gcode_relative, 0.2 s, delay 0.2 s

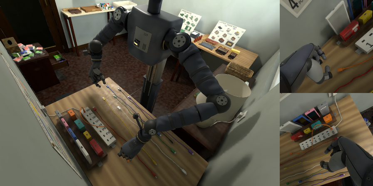R 391 -47 276, -6 80 -60, 56 -47 -68, 15, tips 15 26 125, 15 67 126, 6 44 74, -10 40 66, -22 39 60. L 507 335 125, 0 0 -100, -98 20 0, 10, tips 17 -29 107, 18 -65 108, 6 -43 74, -10 -40 66, -21 -39 60. Base. Camera 708 497 856, -56 -42 -72, -69 71 12

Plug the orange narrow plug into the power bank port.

T1 G91 G1 X0.0 Y0.0 Z0.0 A0.0 B0.0 C0.0 S14.5
T2 G91 G1 X0.7 Y8.4 Z-34.6 A0.0 B0.1 C1.3 S11.0
